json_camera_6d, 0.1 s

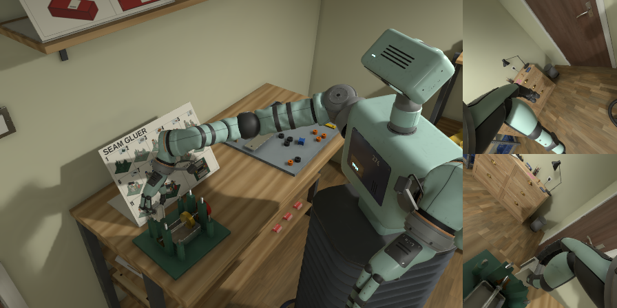R -220 158 1091, 1 79 61, -68 46 -58, 20, tips 12 22 104, 18 54 105, 3 55 105. L 222 211 573, 0 79 61, 84 -34 43, 81, tips 13 10 103, 18 -89 104, 3 -90 105. Base. Camera 992, 0 -79 -61
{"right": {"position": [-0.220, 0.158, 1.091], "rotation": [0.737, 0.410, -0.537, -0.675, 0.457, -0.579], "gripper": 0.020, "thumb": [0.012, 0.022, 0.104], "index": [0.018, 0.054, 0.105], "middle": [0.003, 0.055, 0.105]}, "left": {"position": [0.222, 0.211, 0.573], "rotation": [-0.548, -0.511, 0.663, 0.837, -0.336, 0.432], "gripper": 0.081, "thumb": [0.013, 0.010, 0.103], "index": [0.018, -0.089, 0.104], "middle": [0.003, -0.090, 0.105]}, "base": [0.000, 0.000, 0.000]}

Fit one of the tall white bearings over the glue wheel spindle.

{"right": {"position": [-0.219, 0.174, 1.099], "rotation": [0.741, 0.408, -0.533, -0.671, 0.456, -0.584], "gripper": 0.005, "thumb": [0.014, 0.038, 0.099], "index": [0.017, 0.042, 0.101], "middle": [0.003, 0.051, 0.103]}, "left": {"position": [0.222, 0.210, 0.574], "rotation": [-0.548, -0.510, 0.663, 0.837, -0.336, 0.433], "gripper": 0.081, "thumb": [0.013, 0.010, 0.103], "index": [0.018, -0.089, 0.104], "middle": [0.003, -0.090, 0.105]}, "base": [0.000, 0.000, 0.000]}
